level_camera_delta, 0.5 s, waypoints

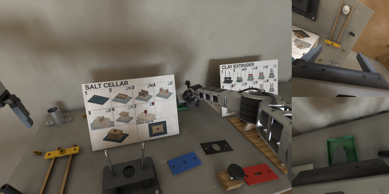R 220 511 643, -14 81 57, 97 1 23, 0. L -370 251 208, 0 100 0, -92 0 -40, 110. Base. Head -24 36. Camera 530, 0 58 81, 100 0 0

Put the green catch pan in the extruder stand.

R530510460499500499500 L501500501500500500500 B500500500
